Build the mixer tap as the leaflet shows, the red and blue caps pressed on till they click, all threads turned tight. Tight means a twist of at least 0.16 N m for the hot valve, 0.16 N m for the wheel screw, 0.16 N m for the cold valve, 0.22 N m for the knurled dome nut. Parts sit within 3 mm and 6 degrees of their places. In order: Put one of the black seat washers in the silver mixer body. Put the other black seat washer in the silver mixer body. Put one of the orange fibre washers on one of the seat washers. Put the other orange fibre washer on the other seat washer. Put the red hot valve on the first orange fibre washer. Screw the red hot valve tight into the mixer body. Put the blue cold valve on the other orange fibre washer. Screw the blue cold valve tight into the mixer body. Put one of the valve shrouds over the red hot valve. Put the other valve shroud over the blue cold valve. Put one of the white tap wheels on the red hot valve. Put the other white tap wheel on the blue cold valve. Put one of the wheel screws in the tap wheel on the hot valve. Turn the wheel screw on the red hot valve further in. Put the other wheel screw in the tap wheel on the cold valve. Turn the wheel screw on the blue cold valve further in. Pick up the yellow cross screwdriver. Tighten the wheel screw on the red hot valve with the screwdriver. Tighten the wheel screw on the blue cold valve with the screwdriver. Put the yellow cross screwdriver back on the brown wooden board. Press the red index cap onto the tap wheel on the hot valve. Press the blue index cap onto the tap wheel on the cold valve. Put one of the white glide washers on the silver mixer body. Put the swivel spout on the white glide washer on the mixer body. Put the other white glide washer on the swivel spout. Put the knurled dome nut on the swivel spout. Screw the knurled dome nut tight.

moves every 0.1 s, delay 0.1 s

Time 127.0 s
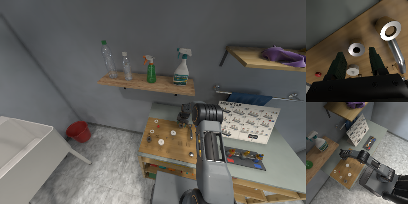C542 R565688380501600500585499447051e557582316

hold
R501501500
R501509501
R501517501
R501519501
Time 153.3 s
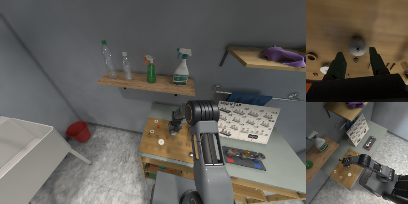C542 R545689363500600500600500509053e547572311

R502517502501504500500
R501520501500504500500
R500516500
R500510500
R500506500
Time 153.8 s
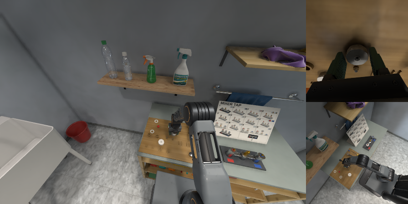C542 R546697364500600500600500504053e547578315

hold
hold
R500500500500500500479
hold
hold
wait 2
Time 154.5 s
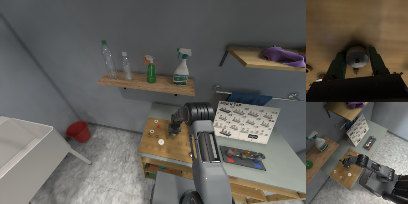C542 R546698364500600500600500504051e547579315

hold
hold
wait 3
R504489499500501500500
R510478496500503500500
R521472491500506501500
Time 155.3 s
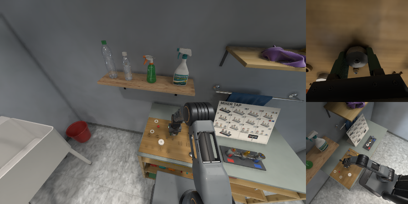C542 R546697363500600500600500504042e547577314

R533471486500508500500
R541474482500509500500
R545479480500509500500
R547482480499508500500
R548484479499508500500
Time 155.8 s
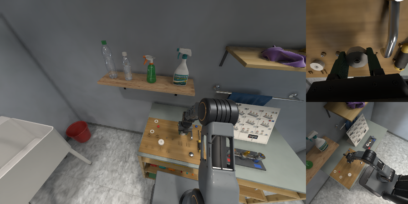C542 R564682356499600501599501489042e557565305

R548486479500509499500
R548487479500509499500
R548488479499509500500
R549488479499509500500
R549487479500509499500
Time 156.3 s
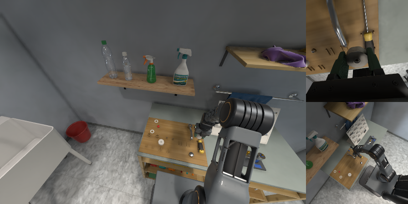C542 R590674344499600501596501473042e569559295

R549487479500508499500
R549488479500508500500
R549488480499509500500
R549488480499509499500
R548488480500509499500
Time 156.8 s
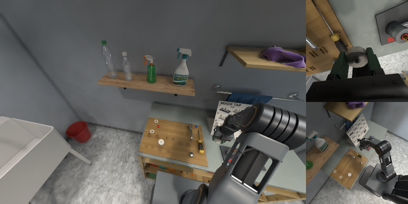C542 R617667332499600501590501457042e580557286

R547491480500508500500
R544494481500508500500
R533501486500506499500
R521506492499504499500
R510506497
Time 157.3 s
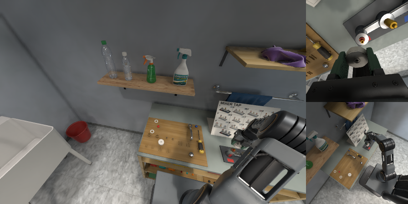C542 R640664322500600501583501445042e590560281

R502503499500501500500
hold
R500499500
R500501500
R500508500
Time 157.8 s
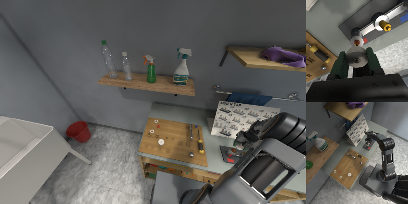C542 R643665321500600500582500443042e592561281

R499516500
R499518500
R500516500
R500513500
R500511500
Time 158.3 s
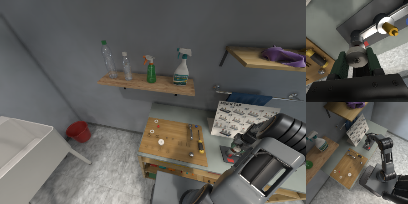C542 R643673321500600500582500443042e594564283

R500508500
R500508500
R500508500
R500508500
R500505500
